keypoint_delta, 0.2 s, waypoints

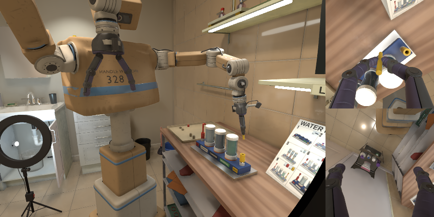R -150 51 515, 0 100 0, 71 0 70, 126, tips 0 -74 146, 0 74 147. L 382 300 804, 17 98 0, -31 6 -95, 2, tips 0 10 145, 0 -8 146. Base. Camera 1286, 0 22 98, 100 2 0

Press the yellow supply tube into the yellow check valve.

R500500500500500500500500500i500500500 L497498473500500507502499496t500471482i500541468 B500500500
